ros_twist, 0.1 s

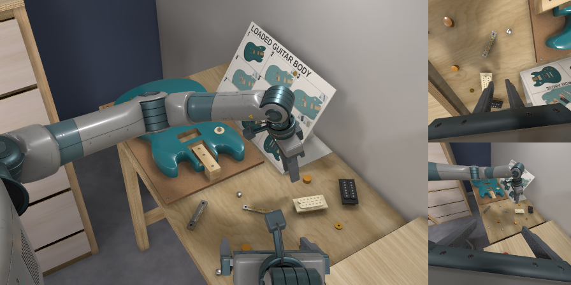R 552 -70 368, 14 73 -67, 98 -21 -3, 128. L 765 304 107, 24 0 -97, -10 100 -2, 33. Base. Camera 355 -528 1101, 16 70 -70, 97 -24 -1

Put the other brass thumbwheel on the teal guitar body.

right_twist: {linear: {x: 0.000, y: 0.000, z: 0.000}, angular: {x: 0.00, y: 0.00, z: 0.00}}
right_gripper: {position: 0.128}
left_twist: {linear: {x: 0.172, y: -0.218, z: -0.034}, angular: {x: 0.04, y: -0.14, z: -0.17}}
left_gripper: {position: 0.033}
cmd_vel: {linear: {x: 0.000, y: 0.000}, angular: {z: 0.00}}
